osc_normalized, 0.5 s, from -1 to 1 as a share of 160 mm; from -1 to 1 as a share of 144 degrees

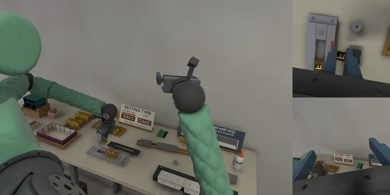R 619 -67 592, 64 77 -7, 76 -64 -5, 110. L 594 385 80, -2 27 -96, 95 29 6, 17. Camera 24 -533 859, 63 65 -43, 73 -68 4

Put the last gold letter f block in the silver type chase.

[-0.001, 0.002, 0.000, 0.000, 0.000, 0.000, -1.00, -0.184, -0.228, -0.031, 0.018, 0.026, 0.035, 1.00]
